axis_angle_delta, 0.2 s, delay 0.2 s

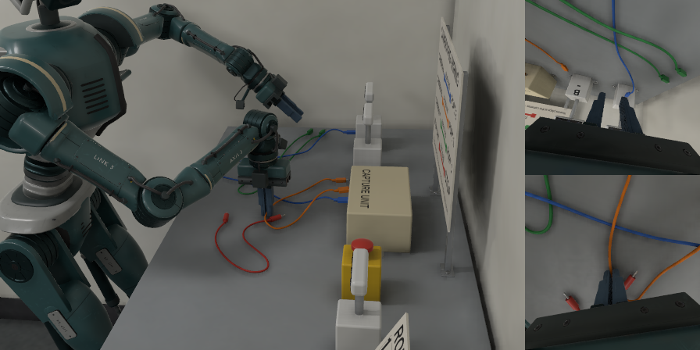R 457 39 864, 3 -1 -100, 99 -10 3, 3. L 487 386 967, 72 -1 -69, 1 100 0, 26. Base. Camera 704 -1265 1587, -17 89 -43, 98 17 -5

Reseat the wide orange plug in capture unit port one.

right position: 0.7 -0.3 3.1; gripper: 0.0
base: 0.0 0.0 0.0
